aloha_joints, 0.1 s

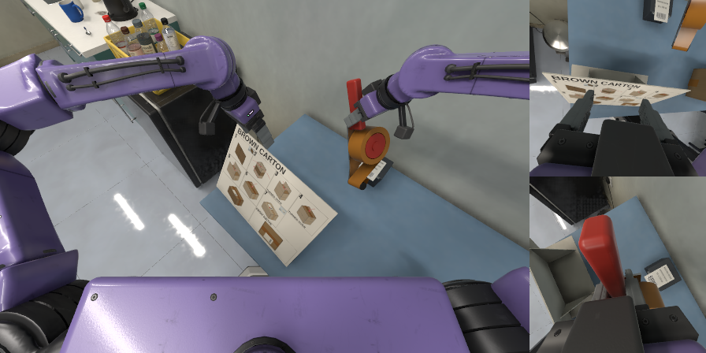R joints 159 39 16 114 -42 -45 18, 535 -251 352, 38 17 -91, 46 -89 3, 26. L joints 113 35 76 105 -43 -77 37, 474 19 358, 4 -37 -93, -76 -62 21, 80. Torso joints 839. Base. Head 0 60. Camera 117 0 758, 50 0 -87, 0 -100 0
[1.979, 0.617, 1.331, 1.829, -0.753, -1.338, 0.648, 0.85, 2.767, 0.688, 0.287, 1.982, -0.731, -0.782, 0.308, 0.28, 0.839, 0.000, 0.000, 0.000, 0.000, 1.050]

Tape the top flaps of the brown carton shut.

[1.896, 0.475, 1.377, 1.718, -0.825, -1.295, 0.520, 0.85, 2.976, 0.828, 0.192, 2.022, -0.786, -0.759, 0.374, 0.13, 0.839, 0.000, 0.000, 0.000, 0.000, 1.050]
